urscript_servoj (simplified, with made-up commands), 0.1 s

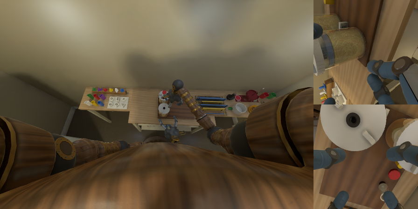R joints 82 20 -106 105 20 -99 59, 511 -192 206, -1 1 -100, 86 -51 -1, 96, tips 0 -57 179, 59 0 179, 0 59 179, -59 0 178. L joints 28 5 -123 77 -44 -89 155, 309 -135 106, 76 11 -64, -34 -77 -54, 97, tips 0 17 179, 100 0 179, 0 -100 179, -17 0 179. Torso joints 730. Camera 92 -7 1131, 40 -3 -92, -8 -100 0
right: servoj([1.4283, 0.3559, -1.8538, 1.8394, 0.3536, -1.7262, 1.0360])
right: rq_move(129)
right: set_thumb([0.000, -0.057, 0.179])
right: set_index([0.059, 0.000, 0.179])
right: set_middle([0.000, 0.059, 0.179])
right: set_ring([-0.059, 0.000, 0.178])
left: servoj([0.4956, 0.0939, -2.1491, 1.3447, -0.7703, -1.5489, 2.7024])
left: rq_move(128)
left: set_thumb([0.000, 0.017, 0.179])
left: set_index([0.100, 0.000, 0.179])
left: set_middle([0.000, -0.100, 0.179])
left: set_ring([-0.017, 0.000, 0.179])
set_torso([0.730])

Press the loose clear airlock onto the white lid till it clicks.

right: servoj([1.3738, 0.3872, -1.7305, 1.7648, 0.3867, -1.6888, 0.9495])
right: rq_move(155)
right: set_thumb([0.000, -0.046, 0.179])
right: set_index([0.047, 0.000, 0.179])
right: set_middle([0.000, 0.047, 0.179])
right: set_ring([-0.048, 0.000, 0.178])
left: servoj([0.4954, 0.0947, -2.1500, 1.3453, -0.7694, -1.5497, 2.7032])
left: set_middle([0.000, -0.101, 0.178])
